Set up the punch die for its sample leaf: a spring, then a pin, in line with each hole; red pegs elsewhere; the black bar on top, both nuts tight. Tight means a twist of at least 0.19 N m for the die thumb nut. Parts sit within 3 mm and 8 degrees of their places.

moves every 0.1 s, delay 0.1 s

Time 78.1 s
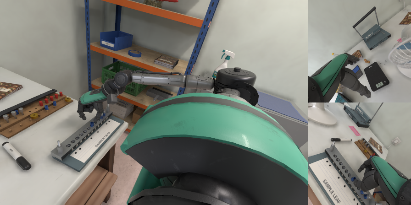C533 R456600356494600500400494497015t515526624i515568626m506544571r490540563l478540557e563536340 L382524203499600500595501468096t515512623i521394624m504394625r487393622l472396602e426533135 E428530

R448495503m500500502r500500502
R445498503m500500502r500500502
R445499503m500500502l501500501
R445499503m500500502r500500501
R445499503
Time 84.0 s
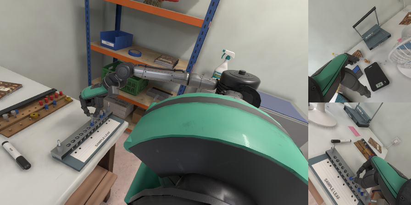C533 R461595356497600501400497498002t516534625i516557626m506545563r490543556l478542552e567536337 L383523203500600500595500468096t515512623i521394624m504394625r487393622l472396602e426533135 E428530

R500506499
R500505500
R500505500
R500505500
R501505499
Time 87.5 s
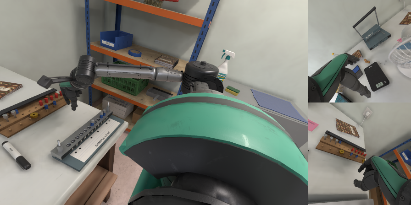C533 R436595364498600504429496570015t515526625i515568625m507543574r490540566l478539559e541539349 L383523203499600500595500468096t515512623i521394624m504394625r487393622l472396602e426533135 E428530

R477501507501521500500
R477501507501520501500e463502504
R477502507501520501500
R478501508501520500500
R478503507501520500500
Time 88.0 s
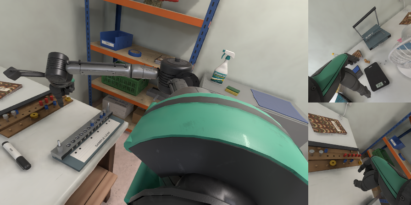C533 R425596368499600505458495591015t515526625i515568625m507543574r490540566l478539559e522541350 L383523203499600500595501468096t515512623i521394624m504394625r487393622l472396602e426533135 E428530

R477502507501520500500
R477503507501520500500
R478504507501520500500
R479506507501520501500
R479508507501520501500
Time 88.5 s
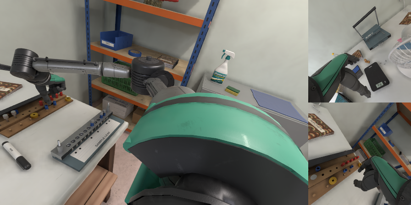C533 R413598372500600505492495600015t515526625i515568625m507543574r490540566l478539559e502544347 L383523203499600500595501468096t515512623i521394624m504394625r487393622l472396602e426533135 E428530

R481510507501520500500
R483512506501520500500
R488515504501516501500
R494516502501511501500
R499512501501506500500
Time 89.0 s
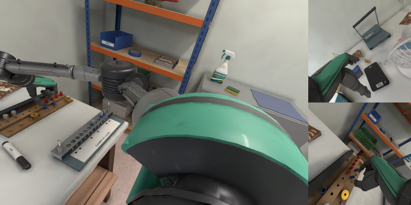C533 R406605374501600505521494598015t515526625i515568625m507543574r490540566l478539559e486548339 L383523203500600500595500468096t515512623i521394624m504394625r487393622l472396602e426533135 E428530

R500505500
hold
R500500500
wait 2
R500507500t500507500i500495500
R500512500
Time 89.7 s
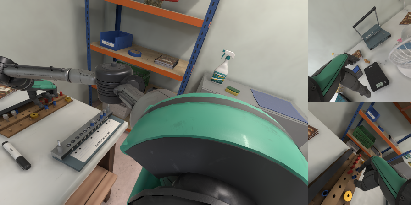C533 R406607374501600506523494597014t515526625i515568625m507543574r490540566l478539559e485549338 L383523203500600500595500468096t515512623i521394624m504394625r487393622l472396602e426533135 E428530

R500513500t500506500i500494500
R500507500t500506500i500494500
Rt500506500i501494500
Rt500506500i501494500
Rt501503499i501497499
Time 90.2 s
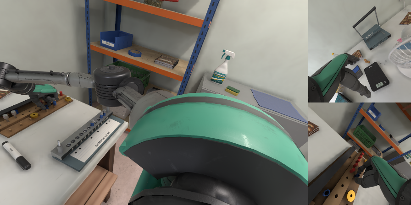C533 R406611374502600506523494597001t515536625i516560626m507543574r490540566l478539559e484551337 L383523203500600500595500468096t515512623i521394624m504394625r487393622l472396602e426533135 E428530

R500498500t501507497i501493497m500500498r500500499l501500499
R501490500500498500500t501510496i501490496m500500497r500500497l501500497e504492504
R502482499500494500500i501491497m500500497
R508479496500488500500m500500497r500500497l501500497
R513482493499483500500m500500497r500500497
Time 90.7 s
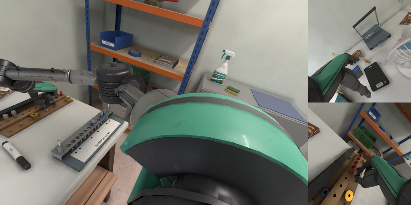C533 R407607374501600506518494598000t515537624i516559625m507544571r490540563l479540557e488547340 L383523203500600500595500468096t515512623i521394624m504394625r487393622l472396602e426533135 E428530

R518486491499480500500m500500497l500500498
R520490490499479500500m500500497r500500497l500500498
R521494489500479500500
R521495489499480500500m500500497r500501497l500501498
R521496488499480500500
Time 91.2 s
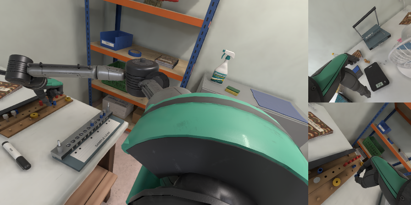C533 R415601369499600507483493598000t515537624i516559625m507544567r490540559l479540554e508545348 L383523203500600500595500468096t515512623i521394624m504394625r487393622l472396602e426533135 E428530

R522496489499479500500m500500497l500501498
R522497489499479500500
R522498489499479500500m500501498r500501499l500501499
R521498488499480500500
R522499488500480500500
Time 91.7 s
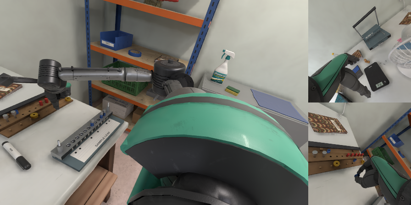C533 R426599363497600505450494586000t515537624i516559625m507545563r490541557l478541551e528542350 L383523203500600500595500468096t515512623i521394624m504394625r487393622l472396602e426533135 E428530

R522499489500480500500r499502499
R522499489499479500500
R521498489499479500500
R521499489499479500500
R521500489499480500500
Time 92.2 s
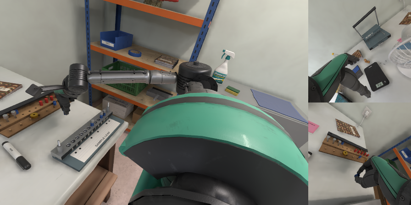C533 R437599358495600504423493563000t515537624i516559625m507545563r490543556l478542551e545539347 L383523203500600500595500468096t515512623i521394624m504394625r487393622l472396602e426533135 E428530

R522500489499480500500
R522499489499479500500e528496489
R522499489499479500500
R521499489499479500500
R522501489500479500500
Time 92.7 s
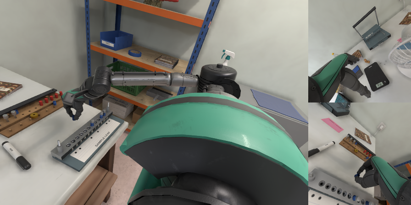C533 R448599352494600502406493532000t515537624i516559625m507545563r490543556l478542551e559536342 L383523203500600500595500468096t515512623i521394624m504394625r487393622l472396602e426533135 E428530

R521501489500479500500
R520502489499480500500
R516506491499484500500
R511510495500489500500
R505509498500494500500
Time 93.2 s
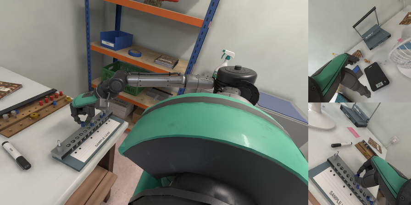C533 R457601347493600500400493501000t515537624i516559625m507545563r490543556l478542551e566534338 L383523203500600500595500468096t515512623i521394624m504394625r487393622l472396602e426533135 E428530

R501506499
hold
hold
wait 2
R501501500
R501503500
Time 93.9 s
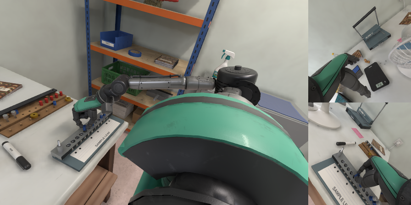C533 R458603347493600500400493498000t515537624i516559625m507545563r490543556l478542551e565534338 L383523203500600500595500468096t515512623i521394624m504394625r487393622l472396602e426533135 E428530

R501505500
R500505500
R500505500
R500504500
R501503500
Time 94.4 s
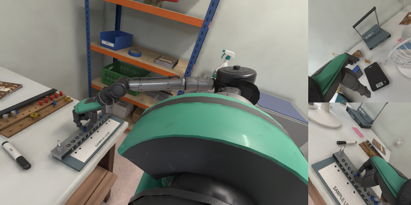C533 R458605347493600500400493498000t515537624i516559625m507545563r490543556l478542551e565534338 L383523203500600500595500468096t515512623i521394624m504394625r487393622l472396602e426533135 E428530

hold
hold
hold
Rt501504499i501495499
Rt501500500i500499500
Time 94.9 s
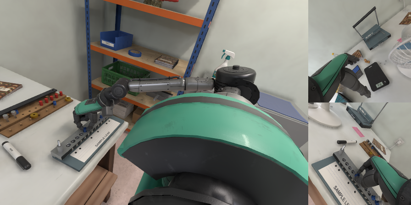C533 R458606347493600500400493498000t515537624i516559626m507545563r490543556l478542551e565534338 L383523203500600500595500468096t515512623i521394624m504394625r487393622l472396602e426533135 E428530

R500499500t500499500i500501500
Rt500498500i500501500
R500499500t500498500i500502500
R500498500t500497500i500503500
R500496500t500492500i499508500m500499504r500499504l501498502
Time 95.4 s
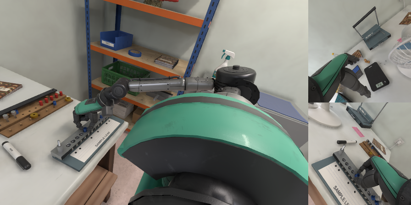C533 R458605347493600500400493498005t515533625i516562626m507545563r490543556l478542551e565534338 L383523203500600500595500468096t515512623i521394624m504394625r487393622l472396602e426533135 E428530

R499493500t500492500i499506500l501498503e502503499
R496488500m499499508r501497504l500498505e500504500
R490483501m499500505r500499505l500499504
R474484502m500501504r500499505
R458488504m500500502r500500504l501500502
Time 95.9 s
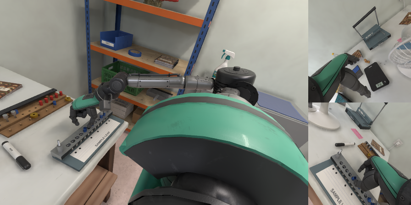C533 R453599347493600500400493498015t515526625i515568626m506544571r490540563l478539557e562535340 L383523203499600500595501468096t515512623i521394624m504394625r487393622l472396602e426533135 E428530

R448494505500500499500m500500502
R446498506m500500502l500500502
R446499506m500500502r500500501l500500502
R446499506
R445500505501500501500
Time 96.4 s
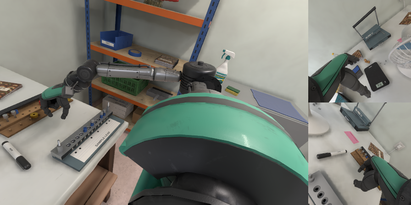C533 R427598350495600499400495498015t515526625i515568626m507543574r490540566l478539559e538540349 L383523203499600500595501468096t515512623i521394624m504394625r487393622l472396602e426533135 E428530

R445500505e447506504
R445500506e446504500
R446499506e447503496
R450502505
R456502505
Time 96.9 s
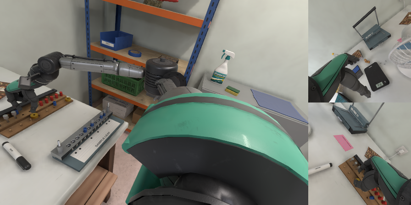C533 R400598352494600499400494497015t515526625i515568626m506543574r490540566l479539560e511543349 L383524203499600500595500468096t515512623i521394624m504394625r487393622l472396602e426533135 E428530

R470506504
R483509503
R494508502
R499504501
R501502501
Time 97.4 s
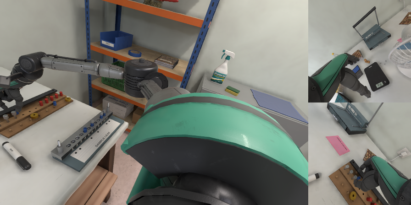C533 R391601353494600499400494497015t515526625i515568626m506543574r490540566l479539560e501546346 L383524203500600500595500468096t515512623i521394624m504394625r487393622l472396602e426533135 E428530

hold
hold
hold
R501506500t500506500i501493500
R501513500
R501513501t500506500i501492500
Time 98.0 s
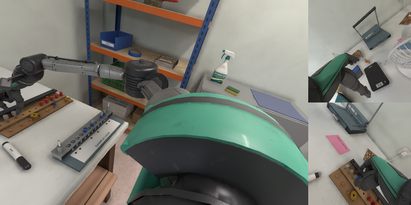C533 R391604353494600500400494498008t515530625i516563626m506543574r490540566l479539560e501547346 L382524203500600500595500468096t515512623i521394624m504394625r487393622l472396602e426533135 E428530

R500508501t500505500i500493500
Rt500505500i500493500
Rt500505499i501492499
Ri501494498
R500498499t501508497i502490496m500500497r500500497l501500498
